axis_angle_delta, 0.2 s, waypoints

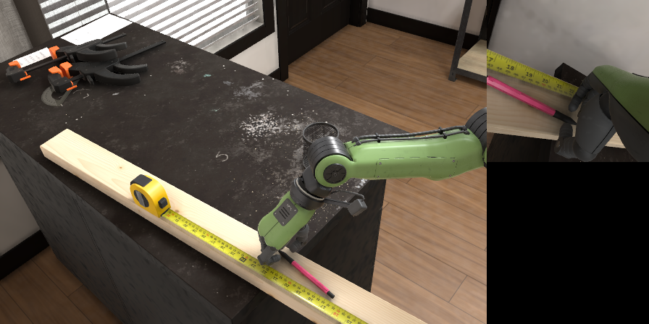R 564 -67 954, 1 -15 -99, 88 47 -6, 11, tips 17 28 106, 17 65 108, 6 43 74, -10 41 66. Camera 592 509 1709, 4 -75 -66, -100 4 -9

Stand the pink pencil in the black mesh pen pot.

position: 0.1 0.0 -0.6; rotation: -0.35 -0.65 0.67 1.3; gripper: 1.1; thumb: 0.0 0.0 0.0; index: 0.0 0.0 0.0; middle: 0.0 0.0 0.0; ring: 0.0 0.0 0.0
